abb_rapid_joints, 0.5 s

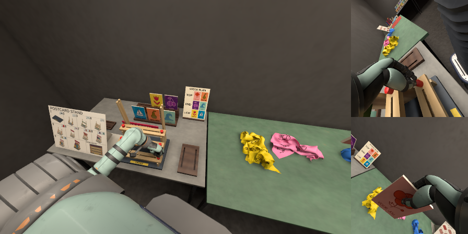R joints 65 94 -32 110 117 -83 48, 451 -329 579, 16 5 -99, 95 25 17, 3, tips 13 31 105, 21 46 106, 6 47 106. L joints -10 29 2 110 89 -93 -31, 309 285 110, 1 0 -100, -46 89 0, 0, tips 13 -34 103, 20 -42 105, 5 -45 104. Torso joints 411. Base. Head 28 44. Camera 68 38 747, 63 34 -70, 47 -88 0
T_ROB_R: MoveAbsJ [65.1,94.5,-32.2,110.0,117.5,-82.7,48.0], vmax, fine, tool0;
T_ROB_R: g_MoveTo 3.1;
T_ROB_R: Set_thumb [13.1,30.6,104.8];
T_ROB_R: Set_index [20.6,45.8,106.0];
T_ROB_R: Set_middle [5.9,46.7,105.5];
T_ROB_L: MoveAbsJ [-9.5,29.3,1.7,109.6,88.6,-92.8,-31.1], vmax, fine, tool0;
T_ROB_L: g_MoveTo 0.0;
T_ROB_L: Set_thumb [12.9,-33.9,103.3];
T_ROB_L: Set_index [20.4,-42.3,104.8];
T_ROB_L: Set_middle [5.0,-44.8,103.9];
Set_torso [411.0];
Set_base [0.0,0.0,0.0];
Set_head [28.0,44.2];

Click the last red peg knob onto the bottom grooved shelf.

T_ROB_R: g_MoveTo 0.0;
T_ROB_R: Set_thumb [13.6,34.9,103.7];
T_ROB_R: Set_index [20.0,43.5,105.2];
T_ROB_R: Set_middle [5.7,44.9,104.8];
T_ROB_L: MoveAbsJ [-9.3,31.0,2.5,112.9,91.0,-95.4,-26.9], vmax, fine, tool0;
T_ROB_L: g_MoveTo 21.8;
T_ROB_L: Set_thumb [12.9,-22.2,104.3];
T_ROB_L: Set_index [20.0,-56.8,105.4];
T_ROB_L: Set_middle [5.0,-56.2,105.0];
Set_base [0.1,0.0,0.0];
Set_head [27.9,44.2];
